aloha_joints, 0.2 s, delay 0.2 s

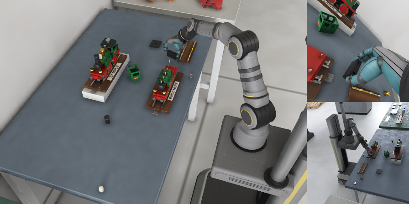R joints 44 29 0 86 29 34 -47, 490 -336 93, 1 -1 -100, 96 -29 1, 49, tips 13 8 105, 20 69 106, 5 69 105. Torso joints 465. Base. Camera 183 844 1061, 22 -64 -74, -95 -32 -1
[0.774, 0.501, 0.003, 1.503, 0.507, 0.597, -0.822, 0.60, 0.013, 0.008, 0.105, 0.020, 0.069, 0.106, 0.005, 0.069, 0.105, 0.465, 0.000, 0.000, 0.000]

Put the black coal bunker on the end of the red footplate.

[0.832, 0.299, 0.123, 1.698, 0.578, 0.715, -1.071, 0.42, 0.014, 0.027, 0.102, 0.019, 0.060, 0.105, 0.005, 0.058, 0.103, 0.465, 0.000, 0.000, 0.000]
